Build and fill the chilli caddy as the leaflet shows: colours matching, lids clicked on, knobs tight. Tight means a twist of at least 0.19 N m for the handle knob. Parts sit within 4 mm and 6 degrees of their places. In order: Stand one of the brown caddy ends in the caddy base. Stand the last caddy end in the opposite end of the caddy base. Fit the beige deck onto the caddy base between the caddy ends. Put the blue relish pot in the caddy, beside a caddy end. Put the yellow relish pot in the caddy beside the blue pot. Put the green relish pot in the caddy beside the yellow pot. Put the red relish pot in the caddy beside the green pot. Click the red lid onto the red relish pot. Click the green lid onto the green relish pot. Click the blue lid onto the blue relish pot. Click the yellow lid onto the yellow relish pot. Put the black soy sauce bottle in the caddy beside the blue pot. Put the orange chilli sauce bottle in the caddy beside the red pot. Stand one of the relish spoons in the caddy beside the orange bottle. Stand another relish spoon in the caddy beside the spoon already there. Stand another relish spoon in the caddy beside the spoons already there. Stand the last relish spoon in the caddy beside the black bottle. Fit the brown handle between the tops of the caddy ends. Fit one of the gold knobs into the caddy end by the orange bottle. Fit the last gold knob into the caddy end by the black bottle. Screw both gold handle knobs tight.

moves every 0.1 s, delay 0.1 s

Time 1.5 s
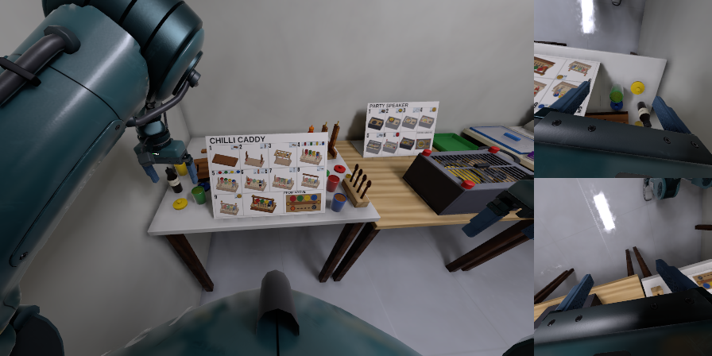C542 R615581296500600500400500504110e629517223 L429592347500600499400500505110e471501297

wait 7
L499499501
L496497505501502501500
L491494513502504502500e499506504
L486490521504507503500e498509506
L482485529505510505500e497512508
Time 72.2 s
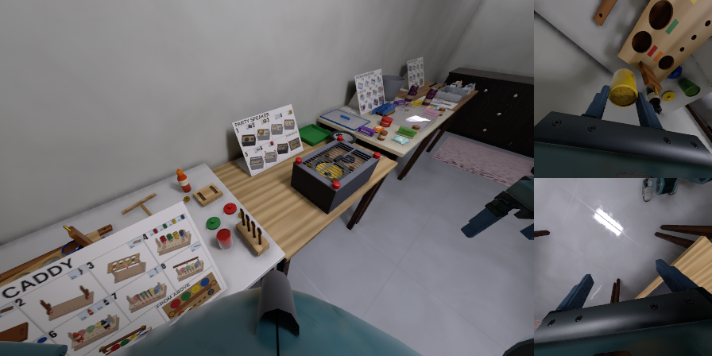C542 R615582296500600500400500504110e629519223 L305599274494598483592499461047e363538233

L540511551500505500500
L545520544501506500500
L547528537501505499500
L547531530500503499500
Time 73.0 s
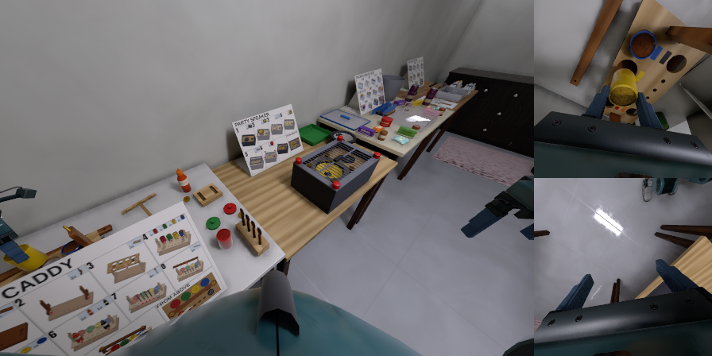C542 R615582296500600500400500504110e629519222 L336615302492598483588499453047e363539243

hold
hold
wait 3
L499507501
L498514501
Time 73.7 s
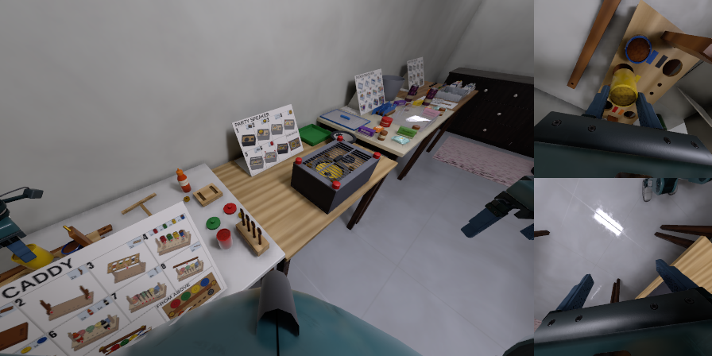C542 R615582296500600500400500504110e629519223 L338616303492598484588499453047e363539244

L498515501
L499513500
L500517499
L500522500
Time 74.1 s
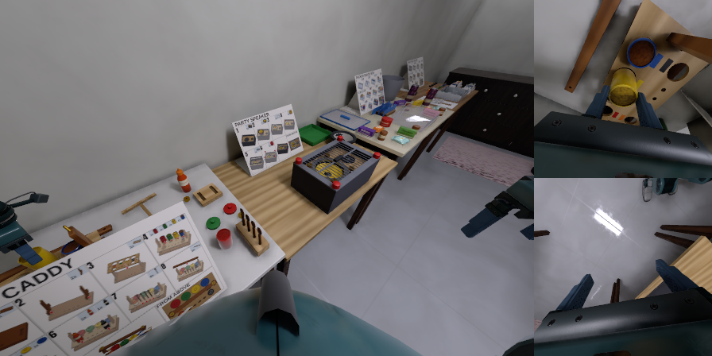C542 R615582296500600500400500504110e629519223 L337623303492598484588499453047e363541246

L500523501
L500520500
L500511500
L500503500
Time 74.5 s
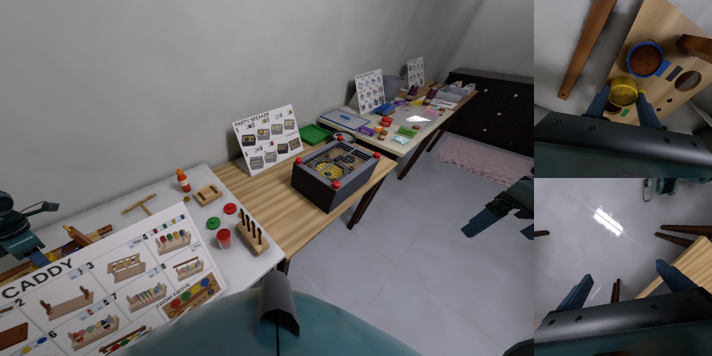C542 R615582296500600500400500504110e629519222 L337632303492598484588499453047e364542250

hold
hold
hold
L500500500500500501515
hold
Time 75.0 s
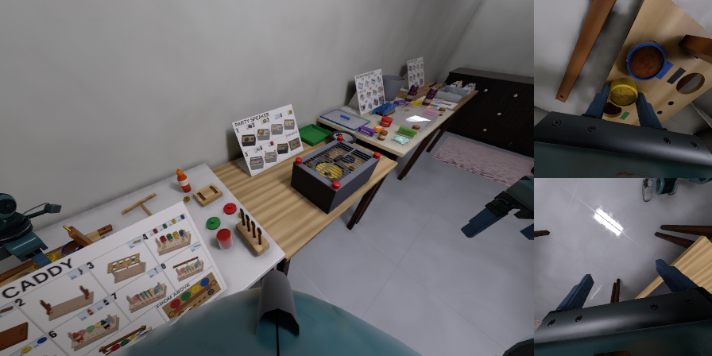C542 R615582296500600500400500504110e629519223 L337632303492598484588499453047e364542250

hold
hold
hold
hold
L500486497
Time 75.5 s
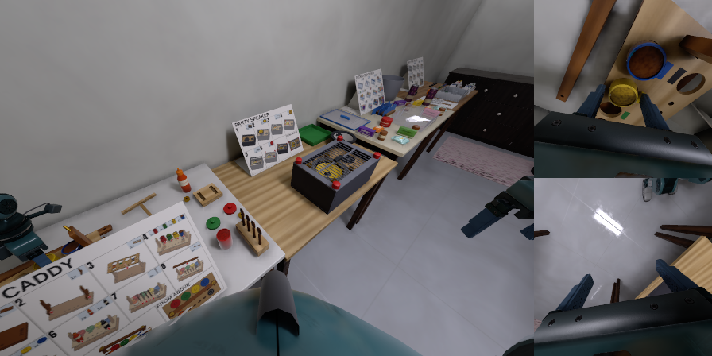C542 R615582296500600500400500504110e629519223 L337632303491598484588500453062e364542250

L500472492500500499513
L499459479
L498454465
L497456452
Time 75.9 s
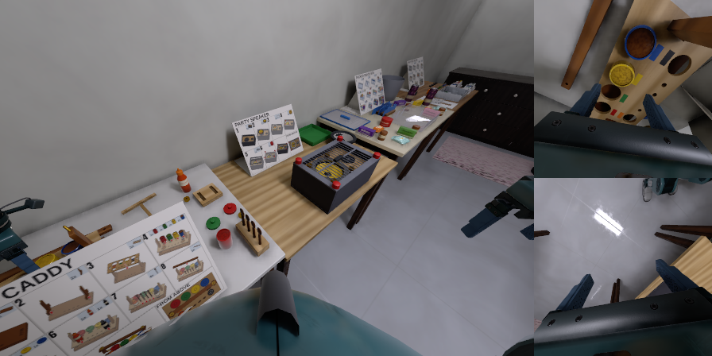C542 R615582296500600500400500504110e629519222 L336616295492598484588500453075e362538236

L497462445
L498470441504496499500e513490434
L500479439510491497500e521493429
L506492439515485495500e530499426
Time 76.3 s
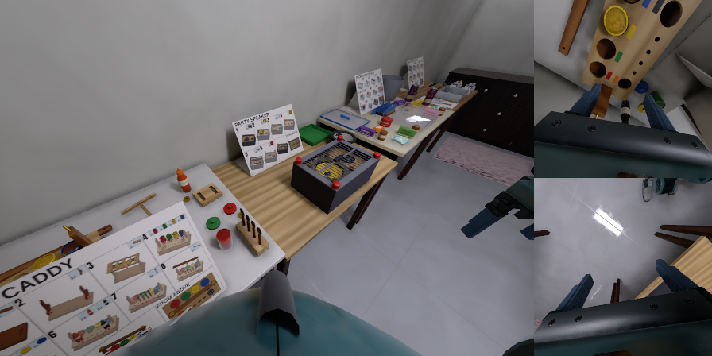C542 R615582296500600500400500504110e629519222 L335603271494599491591502458075e367533208

L512504440518482494500
L521520447518482493500
L528531453516484493500
L534538461510490495500e536500464
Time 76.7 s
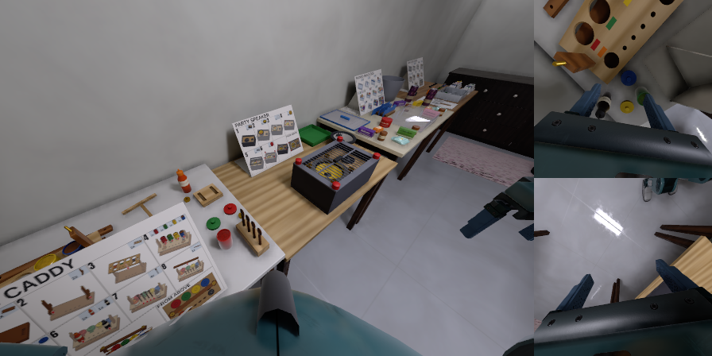C542 R615583296500600500400500504110e629519223 L343610248502599515598501482075e385537181

L535540467505495498500e522480482
L529534475e510473494
L521524482e503479500
L511513490e499490503
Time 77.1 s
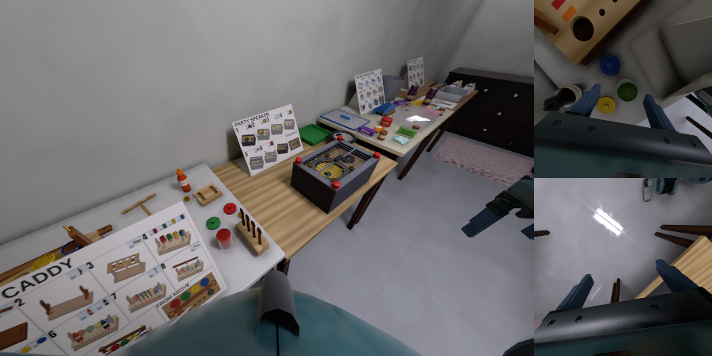C542 R615582296500600500400500504110e629519222 L355623238503598520599500487075e391530176

L503504496
hold
hold
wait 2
L501512502e490497509
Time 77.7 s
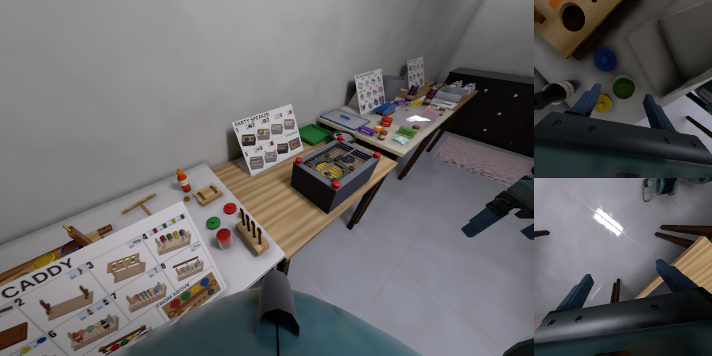C542 R615582296500600500400500504110e629519223 L356625236503598520599499487075e391527176

L503524503e481493518
L503528502e479494521
L501523500e483498518
L500513499
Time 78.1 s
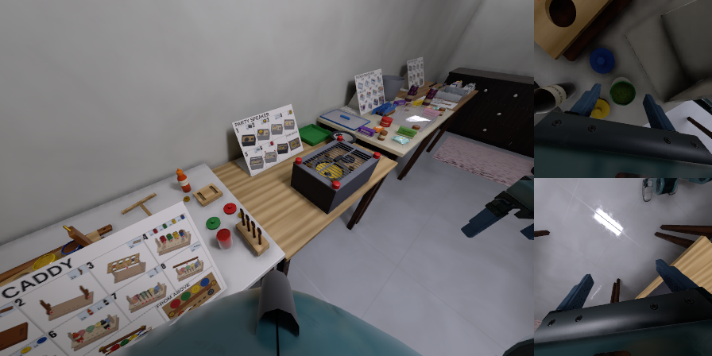C542 R615582296500600500400500504110e629519222 L357634237504598520599499487075e383525184

hold
hold
L500500500500500500460
L500500500500500500460
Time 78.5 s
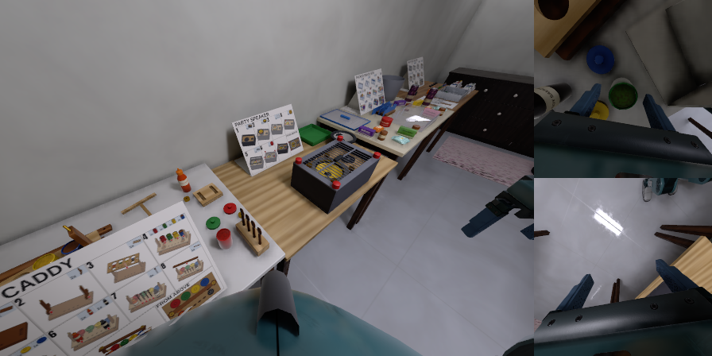C542 R615582296500600500400500504110e629519223 L357636237503598520599499487074e383526185

L500500500500500500460
L500500500500500500460
L500500500500500500460
L500500500500500500490
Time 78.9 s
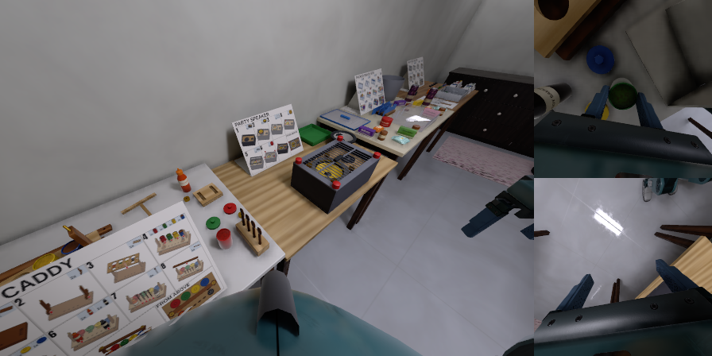C542 R615582296500600500400500504110e629519223 L357636237503598520599499487047e383526185

L500500500500500500490
L500500500500500500490
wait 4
L498487501e499485505
L495473504e499471510
L489460513500506501500e501469510
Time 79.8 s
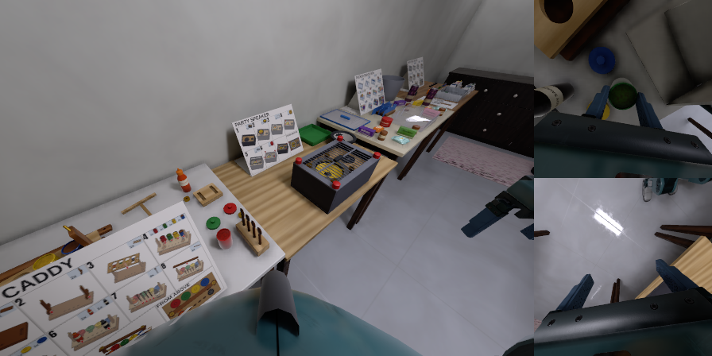C542 R616582296500600500400500504110e629519223 L356631237503598520599499487047e383520187

L483454523499513501500e502483505
L476456533499522500500e494497509
L471465541499530500500e482509519
L470476548499536500500
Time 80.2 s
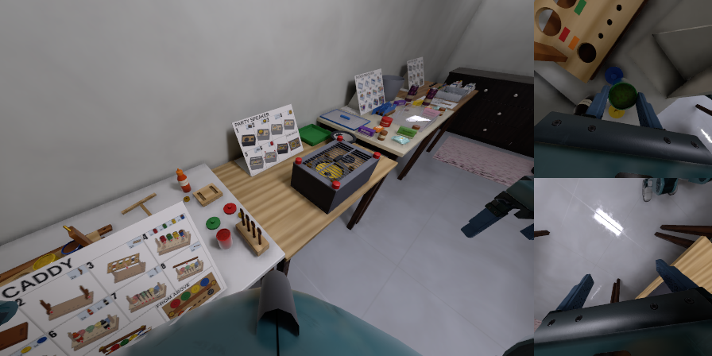C542 R615582296500600500400500504110e629519223 L349615248507598517593499464047e382515189

L470484552500537500500
L472494555501534500500
L475501557501530499500
L477509557501519500500
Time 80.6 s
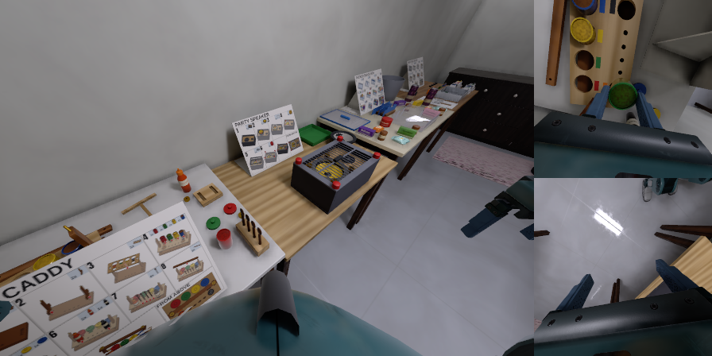C542 R615582296500600500400500504110e629519223 L336610273517598511559498419047e367527211

L478514554501508500500
L482514542501502501500
L487510529
L492505514
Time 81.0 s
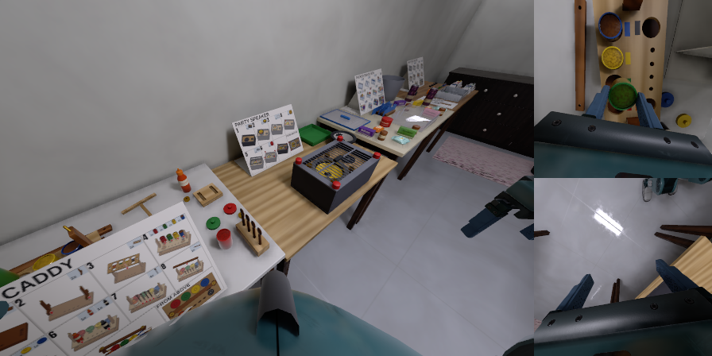C542 R615582296500600500400500504110e629519222 L328615291518598510553499415047e363535231

L497502505
hold
hold
hold
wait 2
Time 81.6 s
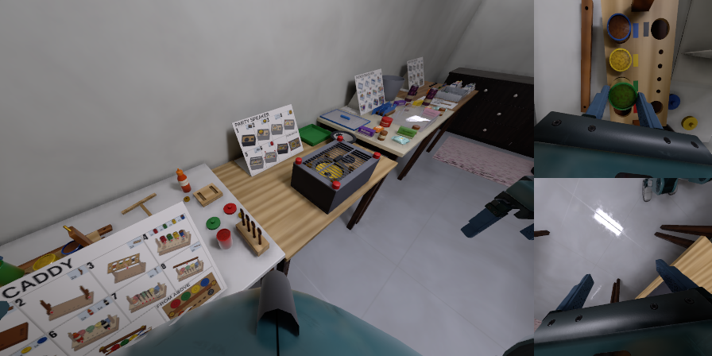C542 R615582296500600500400500504110e629519223 L328616293518598511553500415047e363535233

L499507498499500500500
L499514497
L499515499
L499513499
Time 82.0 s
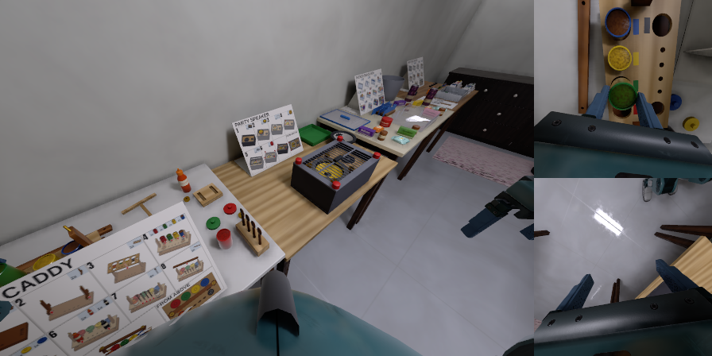C542 R615582296500600500400500504110e629519223 L327621292518598510553499415047e362536235

L500516500
L500521500500501500500
L500523500
L500521500
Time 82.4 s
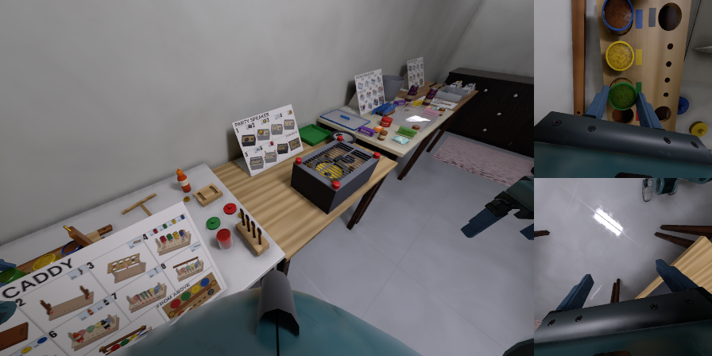C542 R615582296500600500400500504110e629519223 L327628292518598510552499415047e362538237

L500512499
hold
hold
hold
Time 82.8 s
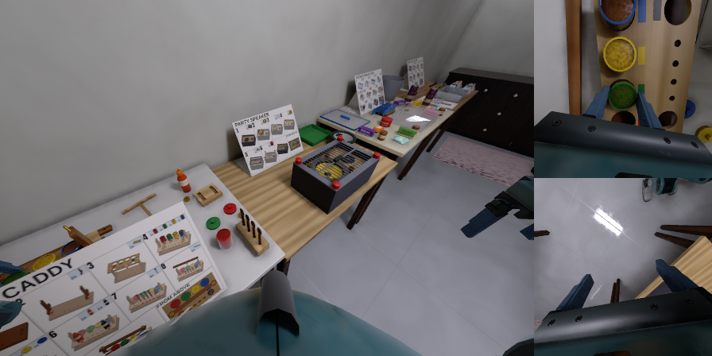C542 R615582296500600500400500504110e629519223 L327632292518598510552499415047e363540240

hold
L500501500499500500515
hold
L500501500500500500500
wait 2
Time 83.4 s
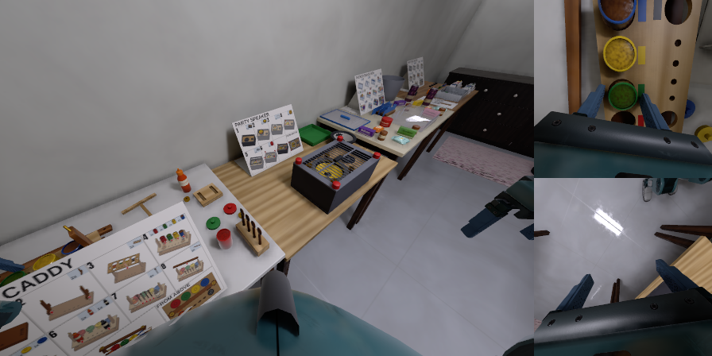C542 R615582296500600500400500504110e629519223 L327632292518598510552499415062e363540241

hold
L505488503
L511476507500500500513
L521464512500502502500
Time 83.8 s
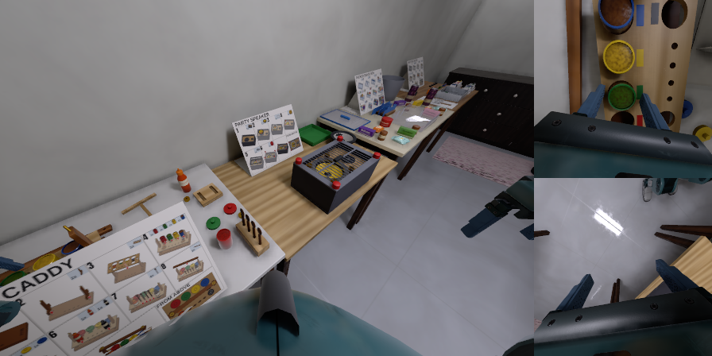C542 R615582296500600500400500504110e629519223 L329627293518598510552499415065e362538237

L531459518500506504500
L537457522500508506500
L540461524500509507500e501496487
L544467527500510507500e500502497
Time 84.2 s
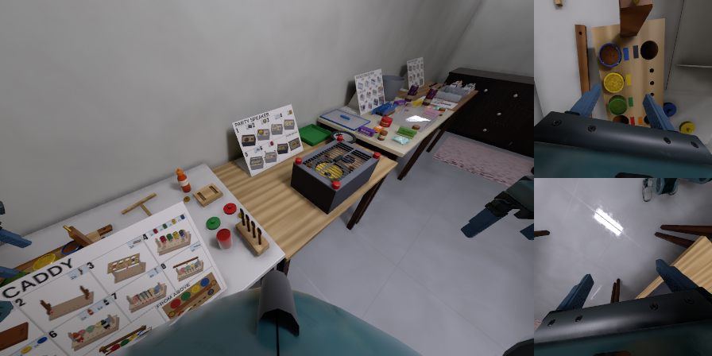C542 R615582296500600500400500504110e629519223 L344610302510599508543503410075e363534229

L547473530500511507500
L550482532499512508500
L552489533499513508500
L552495533498513508500
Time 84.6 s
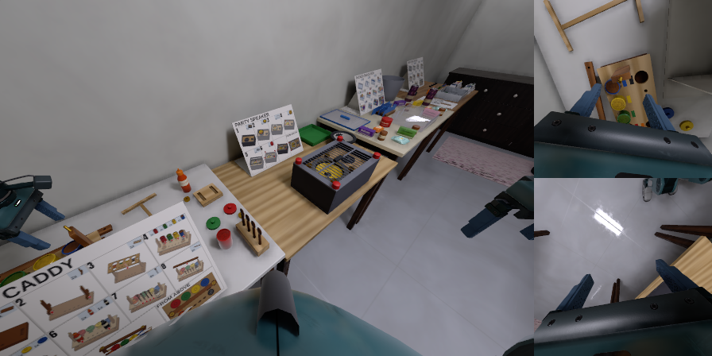C542 R615582296500600500400500504110e629519223 L365601315500600507526507404075e362536236

L553500532498512509500
L554504530498512509500
L555506528498512508500
L555507527497512508500
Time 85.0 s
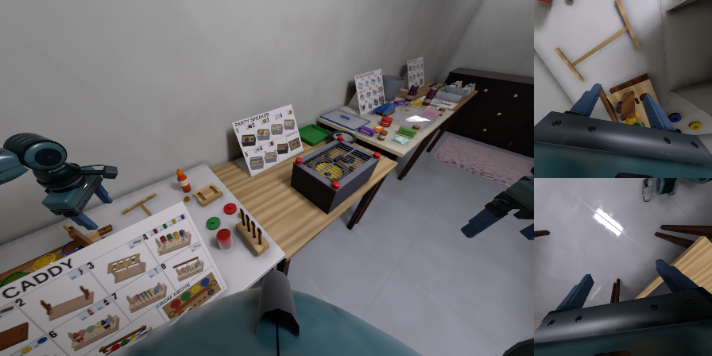C542 R615582296500600500400500504110e629519223 L387602327488599505508506400075e365542255

L556509525497511508500
L556510524497510507500e525512553
L556511523497509506500
L557511522498507505500
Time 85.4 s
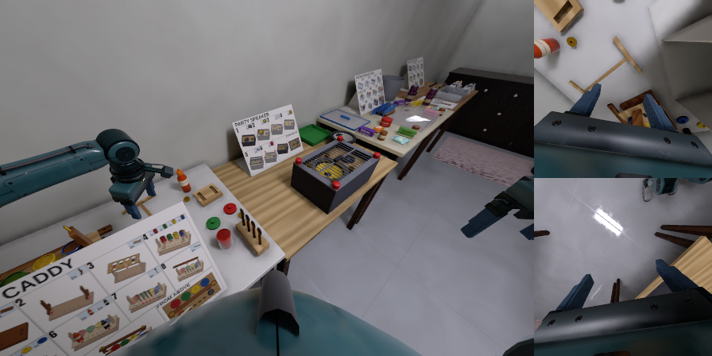C542 R615582296500600500400500504110e629519223 L411606337478597503492502400075e376548278

L558514519498506503500
L559516515499503502500
L556515510e537511532
L536510505
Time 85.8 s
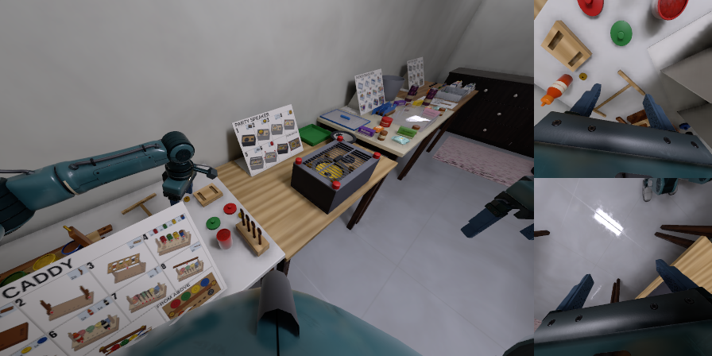C542 R615582296500600500400500504110e629519222 L436613343474597502487499401075e392554295

L513503502
hold
hold
hold
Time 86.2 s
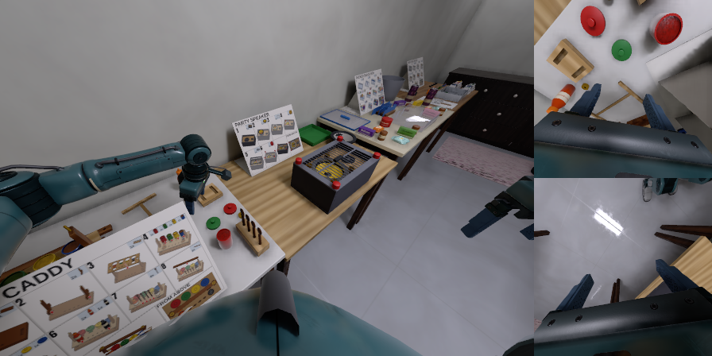C542 R615582296500600500400500504110e629519223 L439613344474597503488499401075e394554296

hold
Le499494501
Le499484503
Le499476504
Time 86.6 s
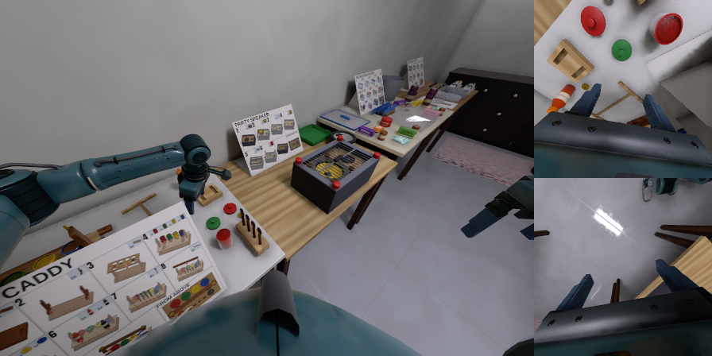C542 R615582296500600500400500504110e629519223 L439613344474597503488500401075e394551297

Le500475504
Le503476505
Le504475505
Re500501500 L500499501e504474504
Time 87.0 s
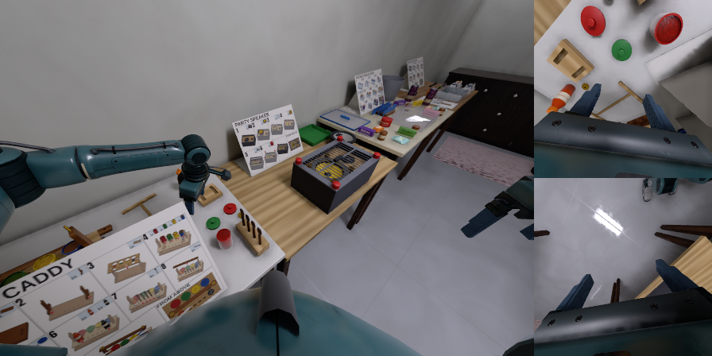C542 R616582296500600500400500504110e629519223 L439614344474597503487500401075e395541299

Le506476504
Le508473504
Le507479503
hold
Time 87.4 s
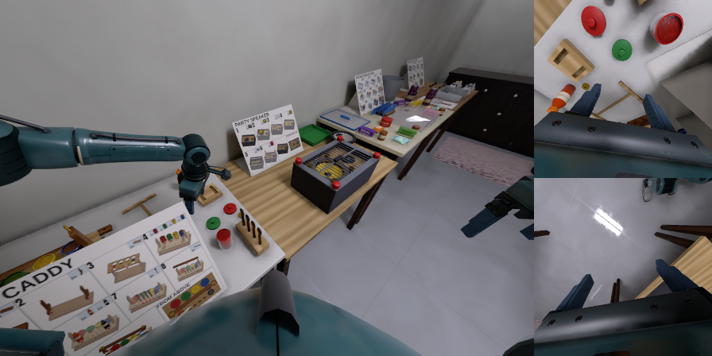C542 R615582296500600500400500504110e629519223 L439613344474597503487499401075e397532300

hold
hold
L522509494
L544519485500500499500e526508516
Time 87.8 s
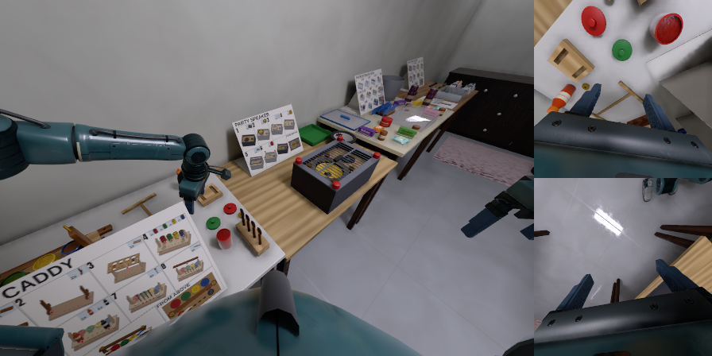C542 R616582296500600500400500504110e630519223 L442614343475597503488499401075e400531302

L549524472
L539522462
L527518464
L518512474
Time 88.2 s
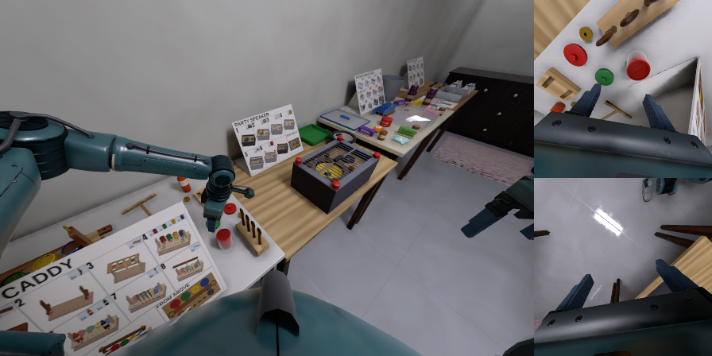C542 R615582296500600500400500504110e629519223 L459623330475597503487500401075e409535307

L509507487
L503502495500501500500
L500500500
hold
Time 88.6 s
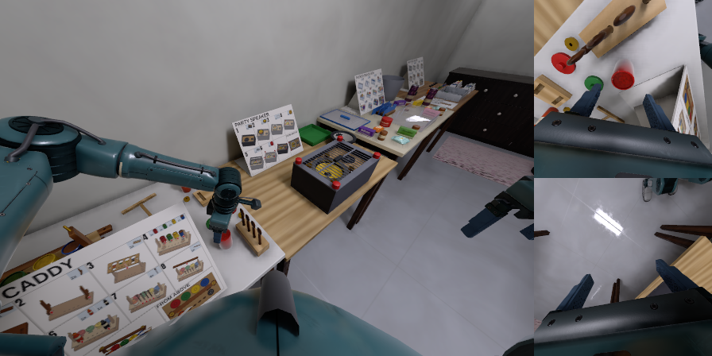C542 R615582296500600500400500504110e629519223 L461625326475597503487500401075e411536307

hold
hold
L499513501
L498525502500499501500e508513503
L498529501e508513503
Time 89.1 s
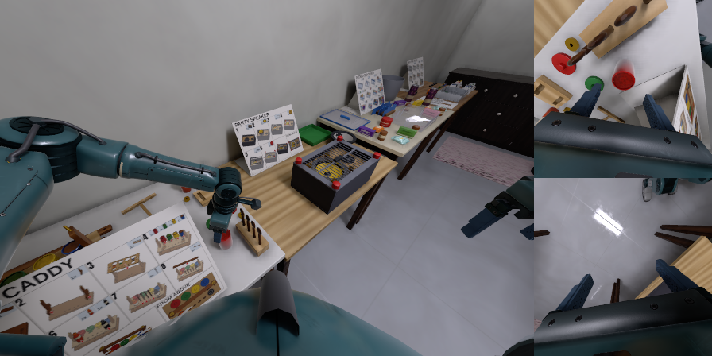C542 R615582296500600500400500504110e629519223 L461627327475597503487500401075e411538308

L500524501
L500514500
L500504500
hold
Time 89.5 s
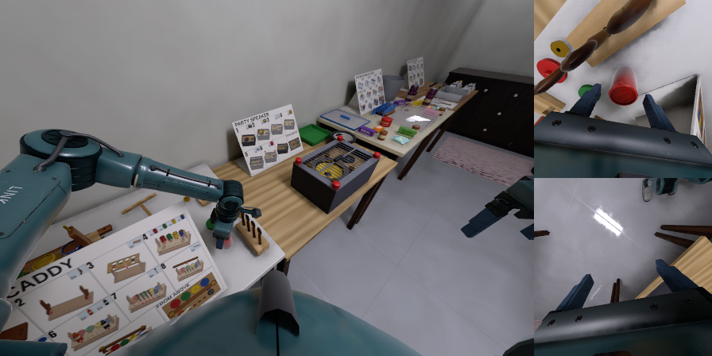C542 R615582296500600500400500504110e629519222 L461637327474597503488499401075e414543309

L500500500500500500460
L500500500500500500460
L500500500500500500460
L500500500500500500460
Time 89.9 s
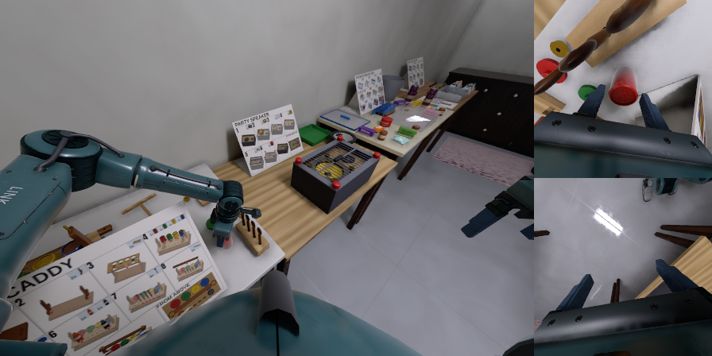C542 R615582296500600500400500504110e629519223 L461637327474597503488500401052e414543309

L500500500500500500460
L500500500500500500490
L500500500500500500490
L500500500500500500490
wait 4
L499487503
L497472507
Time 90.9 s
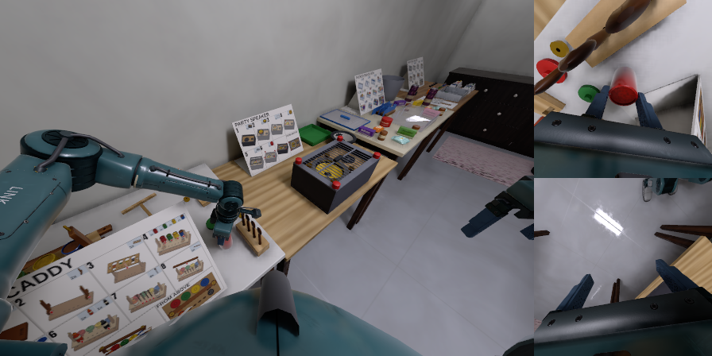C542 R615582296500600500400500504110e629519223 L461636327474597503488500401047e413542308

L493456514
L489447520e485470493
L486442526e487468492
L484442527e488470491
